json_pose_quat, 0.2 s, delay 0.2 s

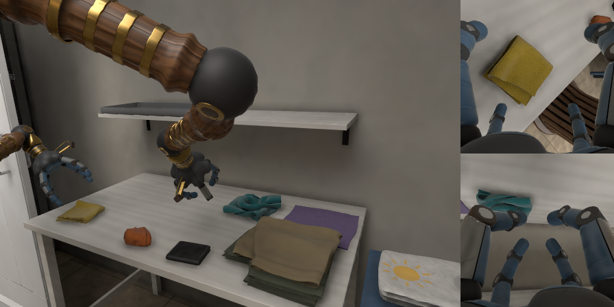R 693 -265 158, 66 11 -74, 40 79 47, 51, tips 0 -36 179, 35 0 179, 0 35 179, -35 0 179. L 572 278 120, 19 -62 -76, 21 -73 65, 182, tips 0 99 179, 103 0 179, 0 -102 179, -103 0 179. Base. Camera -153 -836 545, 85 46 -25, 47 -88 -3
{"right": {"position": [0.693, -0.265, 0.158], "rotation": [0.318, 0.283, 0.890, 0.164], "gripper": 0.051, "thumb": [0.000, -0.036, 0.179], "index": [0.035, 0.000, 0.179], "middle": [0.000, 0.035, 0.179], "ring": [-0.035, 0.000, 0.179]}, "left": {"position": [0.572, 0.278, 0.120], "rotation": [0.343, 0.928, 0.132, 0.054], "gripper": 0.182, "thumb": [0.000, 0.099, 0.179], "index": [0.103, 0.000, 0.179], "middle": [0.000, -0.102, 0.179], "ring": [-0.103, 0.000, 0.179]}, "base": [0.000, 0.000, 0.000]}

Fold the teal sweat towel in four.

{"right": {"position": [0.709, -0.268, 0.149], "rotation": [0.311, 0.291, 0.890, 0.159], "gripper": 0.066, "thumb": [0.000, -0.043, 0.179], "index": [0.043, 0.000, 0.179], "middle": [0.000, 0.043, 0.179], "ring": [-0.043, 0.000, 0.179]}, "left": {"position": [0.567, 0.264, 0.144], "rotation": [0.374, 0.918, 0.098, 0.084], "gripper": 0.157, "thumb": [0.000, 0.092, 0.179], "index": [0.085, 0.000, 0.179], "middle": [0.000, -0.084, 0.179], "ring": [-0.083, 0.000, 0.179]}}
